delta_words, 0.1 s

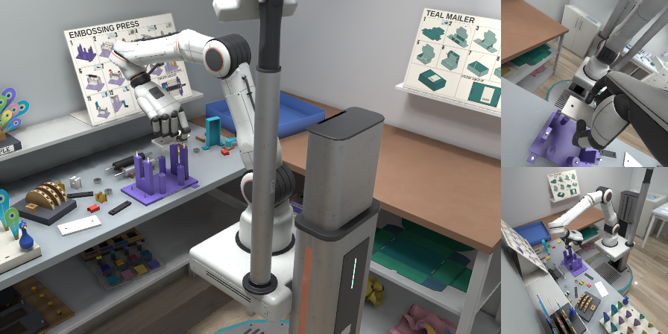R -233 708 1561, 9 99 12, 74 1 -67, 29, tips 24 32 155, 24 100 157, 9 64 89, -14 61 80, -31 59 72. Base. Camera 889, 1 46 89, 100 -2 0

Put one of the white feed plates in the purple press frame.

R left 2 down 36 near 15 tipnear 1 cw 1 close 15t501512496i502489496m500499500r500500500l501500500 B500500500
